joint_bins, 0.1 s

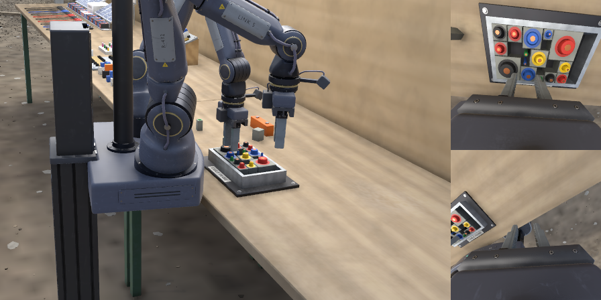R joints 18 -9 4 122 -21 63 13, 290 -323 1082, 0 0 -100, -30 -95 0, 33. L joints -37 35 -2 130 -31 31 73, 289 46 936, 0 1 -100, 17 -99 -1, 37. Torso joints 576. Base. Camera -196 -1515 1534, 27 90 -35, 96 -27 5

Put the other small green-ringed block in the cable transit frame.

128 128 128 128 128 128 128 77 135 119 126 133 127 129 120 86 128 128 128 128
